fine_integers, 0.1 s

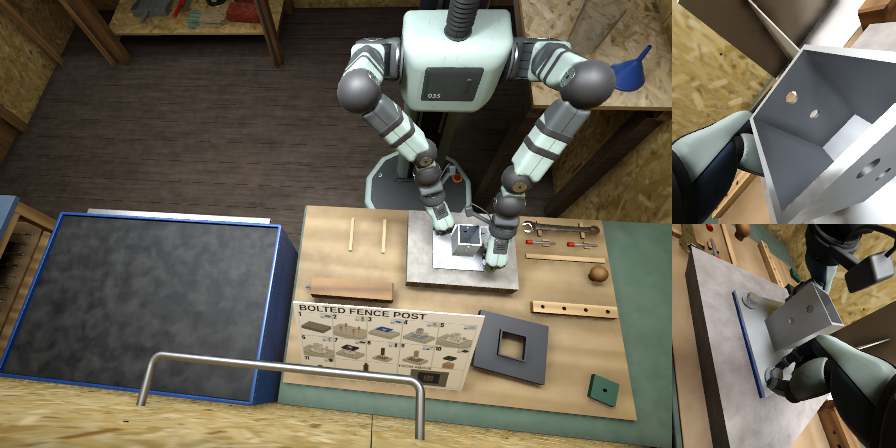R 456 4 93, 0 0 -100, 85 53 0, 4, tips 13 28 104, 14 53 105, 5 36 58, -8 34 52. L 552 123 93, -1 0 -100, -100 2 1, 4, tips 13 -27 104, 13 -52 104, 5 -37 59, -8 -34 53. Base. Camera 889 -162 1136, -38 -12 -92, -10 99 -9
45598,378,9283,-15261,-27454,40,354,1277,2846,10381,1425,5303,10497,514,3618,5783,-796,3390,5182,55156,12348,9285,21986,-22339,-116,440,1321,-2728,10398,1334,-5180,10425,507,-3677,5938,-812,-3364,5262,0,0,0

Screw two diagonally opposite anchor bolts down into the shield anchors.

45622,483,9323,-20422,-23854,52,0,1377,3446,10181,1425,4703,10297,514,3618,5483,-796,3390,4982,55186,12447,9312,16982,-26358,-4,0,1382,-4432,9812,1534,-3879,10025,504,-3675,5709,-813,-3399,5141,0,0,-7
